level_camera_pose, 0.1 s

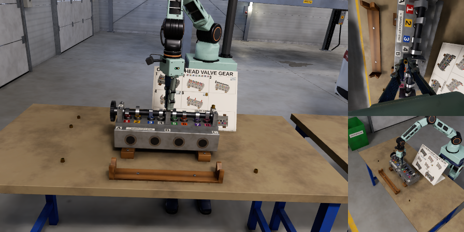R 8 381 1005, 0 100 0, -41 0 91, 12. Base. Camera 1387, 3 39 92, 100 -7 0
R502595501500600500459500591012 B500500500

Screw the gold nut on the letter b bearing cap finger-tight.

R502595501500600500508500600007
